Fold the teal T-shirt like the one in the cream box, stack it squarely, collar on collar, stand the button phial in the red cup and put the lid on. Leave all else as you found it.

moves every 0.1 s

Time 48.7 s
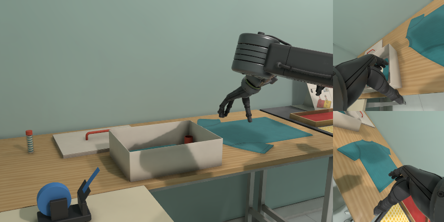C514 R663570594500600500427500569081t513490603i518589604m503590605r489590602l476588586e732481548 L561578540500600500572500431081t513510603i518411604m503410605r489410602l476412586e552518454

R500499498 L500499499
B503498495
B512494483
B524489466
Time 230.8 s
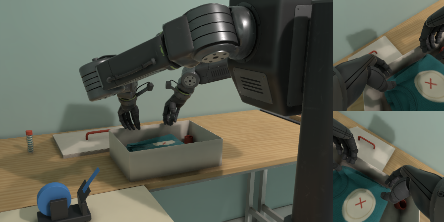C514 R502591572483595475460517590022t513522604i517556605m503557605r489557602l476558592e590525540 L474591559530595496540483410022t512478604i518444605m503443606r490443602l477441592e462533465

R500477501506500503500 L501476501506500503500
R501478500505500502500 L501477499506500502500
R502479497503500502500 L502479497
R503481495502500501500 L503481496503500501500
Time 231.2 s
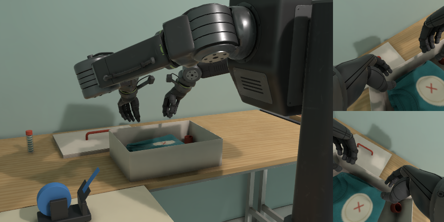C514 R502583572481596481460510591022t513522604i517556605m503557605r489557602l476558592e593521542 L474584559527596502541490409022t512478604i518444605m503443606r490443602l477441592e459531462

R504483493502500501500 L504482494502500501500
R504484492 L504484493
R504487492501500501500 L504486492501500501500
R505489493e504492503 L505488492
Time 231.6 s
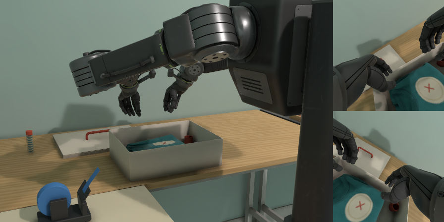C514 R503578570480596483460508591022t513522604i517556605m503557605r489557602l476558592e596519544 L475578558526596504541493409022t512478604i518444605m503443606r490443602l477441592e457530460

R503492495 L503492494501500500500
L502496497
hold
hold
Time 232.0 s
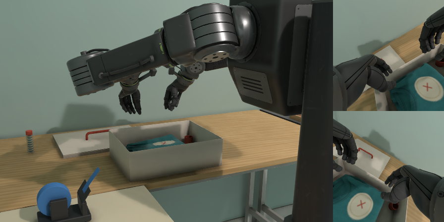C514 R503576569479596483460507591022t513522604i517556605m503557605r489557602l476558592e596517545 L475577556526596505541494409022t512478604i518444605m503443606r490443602l477441592e456529459

hold
hold
R502499499501500500500
L502498499
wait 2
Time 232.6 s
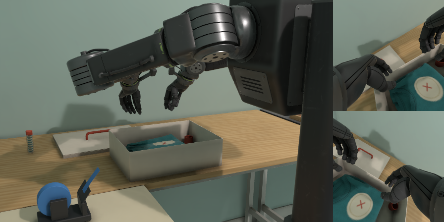C514 R503576569479597484460507591022t513522604i517556605m503557605r489557602l476558592e596517545 L475576556526596505541493409022t512478604i518444605m503443606r490443602l477441592e456529459

hold
R503503495t500497500i500503500m500503500r500503500l500503500 L503503496t500503500i500497500m500498500r500497500l500497500
R504507491501500501500t500491500i500509500m500508500r500508500l500509500 L505507492501500501500t500508500i500492500m500492500r500492500l500492500
R506512488t500486500i500514500m500513500r501510500l500514500 L506512488t500513500i500487500m500487500r500489501l500488500
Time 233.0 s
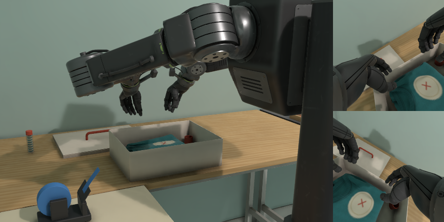C514 R504578567479597484460506592034t512517604i517562605m503562605r489563602l476565592e597518545 L476578555526596505541494409032t512483604i518438605m503438606r490438602l477436592e456529458

R507515487502500501500t500483500i500516500m500515500r501512500l501513500 L507514486502500501500t500516500i500484500m500486500r500487501l500485499
R508517485502499501500t500484500i500516500m500516500r500514500l501512498 L507517485t500517500i500484500m500484499r500485500l500485497
R508519484502499501500r500513500 L507519485502501501500r500487499
R508522485502500501500l500505498 L507522485502501501500
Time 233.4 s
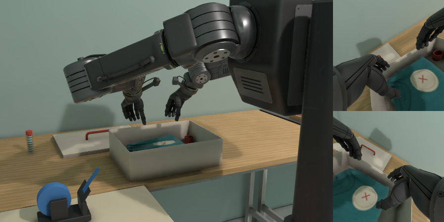C514 R506584563478597487460504591069t512499604i518580606m503580605r490579603l477579590e599521545 L478584550525597507540497409068t512501605i518420606m503421605r490421602l477419589e456532453

R507523486502500502500 L507523486503501501500m500498500r500497500e500508490
R506525487502500502500 L507525487
R506526488e501515496 L506526488502500501500
R505527490501500501500e499515495 L505527490
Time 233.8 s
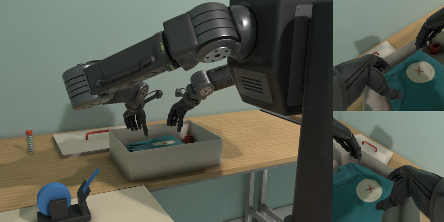C514 R508593559476596489460501591071t512498604i518581606m503581605r490581603l477581589e601527543 L480593546524597510540499408070t512502604i518420605m503419605r490419602l477419589e456535450

R504527491e497516494 L504527491
R504527493e497515494 L504527493
R504526494 L503525494
R503524495 L503524495
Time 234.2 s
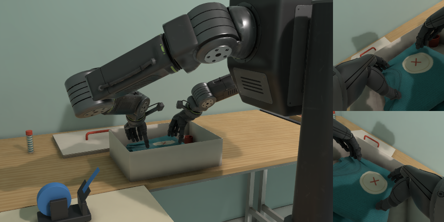C514 R509602556476596489460501591071t512498604i518581606m503581605r490581603l477581589e600532542 L480602544524597510540500408070t512502604i518420605m503419605r490419602l477419589e457539448

R503522496 L503522497
R502519497 L502520497
R502516498 L501516498
R502511499 L501510498
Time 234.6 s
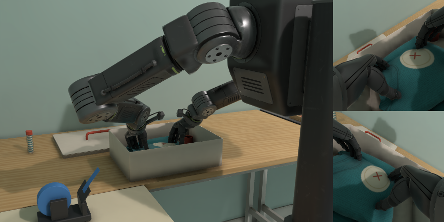C514 R509609556476596489460501591071t513498604i518581606m503581605r490581602l477581589e599536539 L481609543524597510540500408070t512502604i518420605m503419605r490419602l477419589e459543448

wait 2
Rr499499500 L501501500
Rt498500500
R501502500m500499500 L501501500
hold
Rt497500500
Ri500499499 Lm499500501
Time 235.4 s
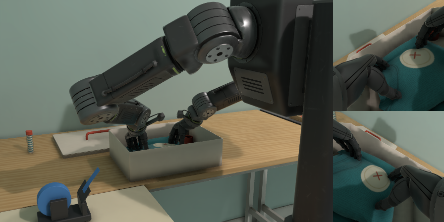C514 R509609556476596489460500591071t514498604i518581606m503581605r490581602l477581589e599537539 L481609543523597510540500408070t513502604i518420605m504419605r490419602l477419589e460543448

Rm500499501r499499500
Rt497501500
Ri500500501 Lm499501501
Lt499499500
Rt497501500
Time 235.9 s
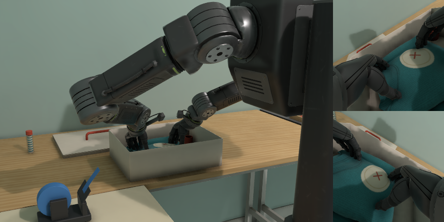C514 R509609556476596489460500592071t513498604i518580605m503580606r489581602l477581589e599537539 L481609543523597511540500408070t513502604i518420605m503419606r490419602l477419589e460543448

hold
R501500499 L501500500
L501500499m499500500
R502500498 L501500498
R502501497t497501501m501500500 L502501497
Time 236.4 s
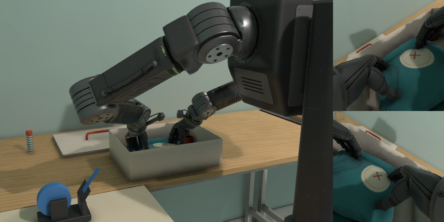C514 R509609556476596489460500592070t513498604i517580606m503580606r489581602l477581589e599537539 L481609543523597510540500408070t513502604i518420605m503419605r490419602l477419589e459543448

R503501496t497501500 L502501496
R503501495t498500500i500501500 L503501495
R504501494t500503500i500499500m500499500r500495500l500497501 L503501494
R504501494t501508501i500496501m500497500 L503501493m500502500
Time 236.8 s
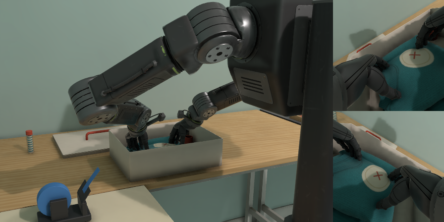C514 R510609554476596489460500592069t512500605i518581606m504581606r489581602l477580590e600537539 L481609542523597511540500408070t512501604i518420605m503417605r490419602l477419589e459543447

R504501494t501512501i500494501m500496500 L504500493m500503500
R503501494t500508500r500497500l500499501 L504500493m500504500
R503500494t500503500i500498500l500499501 L503500494
R503500495t500499500r500497500l500498501 L502501495m500504500
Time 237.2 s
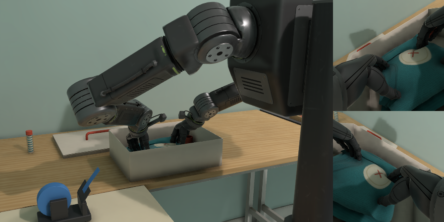C514 R511609553476596489460500591057t513508606i517576607m504578605r489578602l477578591e601537539 L482609540523597510540500408070t512501604i518420605m503419605r490419602l477419589e459543446

R503501496t500497499i500500499r500496501l500497501 L502500496t500501500
R502501497t500496499i500501499 L502500497
R502500497 L502500497
R502500497t499498500i500499500m499498500r500495500l500498500 L502500498m500502501
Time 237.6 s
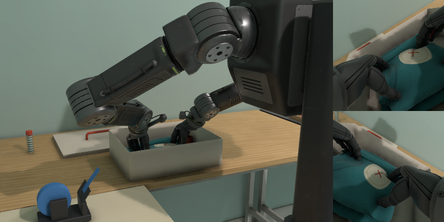C514 R511609552476596489460500591060t513505605i518577605m504578605r489576602l477575592e601538539 L483609539523597510540500408070t512502604i518420605m503420605r490419602l477419589e459543445

hold
hold
Rt499499500
hold
Lm500501500
hold
Rt500498500
hold
hold
Lm499500500
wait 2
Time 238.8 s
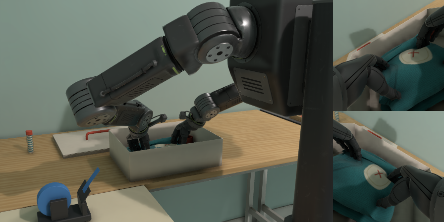C514 R511609551476596489460500591060t513503605i517576606m503576605r490573602l477573592e602538539 L483609539523597510540500408070t512502604i518420605m503420605r490419602l477419589e459543445

R501495499e498494502 L501494499
R501488499 L501488499
R501481500 L501481500
R501477501 L501476501m500499500
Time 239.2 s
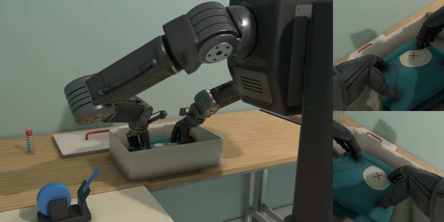C514 R511605551476596489460500591061t513503605i517576606m503576605r489571602l477573592e602535540 L483606539523597510540500408070t512502604i518420605m503420605r490419602l477419589e458542444

R501474501i500501500 L500473501
R500472502500500499500t499496500i500504500m500504500r500509500l500507498 L500471501500500499500e493486502
R499470503i500505500m500505500r500510500l500508498 L500469503499500499500e493484504
R498468505499500499500 L499468505
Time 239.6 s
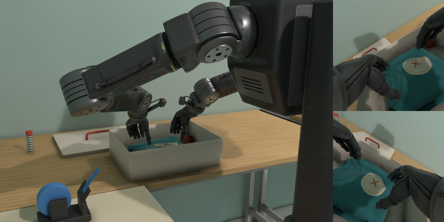C514 R511596552477597489460501592069t512499605i518580606m503580606r489580602l477580590e603530543 L482596540524597510540499409070t512502604i518420605m503419605r490419602l477419589e456537444

R498469508498500499500 L498468507498500499500
R497469510497500499500l500501500e497479506 L497469510497500499500
R496470512497500499500 L496470512
R495471513 L495471514498500499500
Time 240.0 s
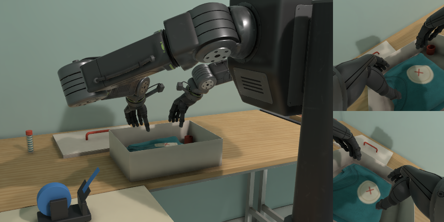C514 R509585556478597486460504592070t512499605i518581606m503581605r489581602l477580590e602524545 L481585543525597507540496409070t512502604i518420605m503419605r490419602l477419589e454533447

R495474513498500499500 L495473514498500499500
R495476514498500499500 L495476514498500499500
R495479513 L495479512498500499500
R496483511 L496483511
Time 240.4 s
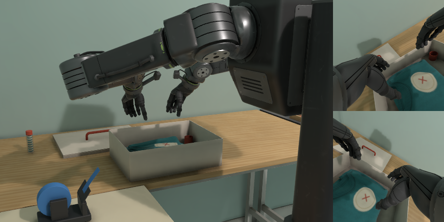C514 R507578561479596484460507591070t512499605i518581606m503581605r489581602l477580590e601519546 L479578548527596505540493409070t512502604i518420605m503419605r490419602l477419589e454530451

R498489507499500500500 L498488507
R500494503
hold
hold
hold
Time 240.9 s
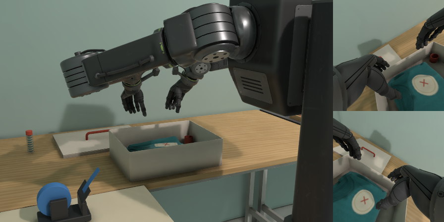C514 R506576562479596483460507591070t512499605i518581606m503581605r489581602l477580590e600518546 L478575550527596505540493409070t512502604i518420605m503419605r490419602l477419589e454529453

R510497500501500499500t500492499i500505500m500507500r500507500l500506497 L495498499500500501500t501505500i500495500m501494500r500494500l500496498
R519493502501500498500t501491498i500506499m500509500r500506500l500508496e514493504 L487496499499499503500t501508499i500492499m501491500r500491500l500494497
R529490503502500497500i500506498r500506500e523490506 L480494498499499504500i500493499
R534488504502500497500t500497499r500504500e526486507 L476493498499499505500l500497498
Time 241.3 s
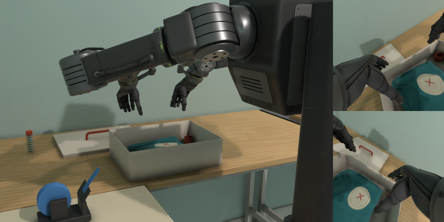C514 R513574563481597485460507592081t513490603i517585606m503589606r489589602l477588586e605516547 L473574549524597504541493409081t513510604i518411604m504411605r490410602l477413586e454528452

R539487505502499496500e530487506 L473493497499499505500e496491498
R542487506501499495500e533486505 L470493497499499505500
R546486506502499495500 L467493496499498506500
R550487506502500494500 L466494494499498506500
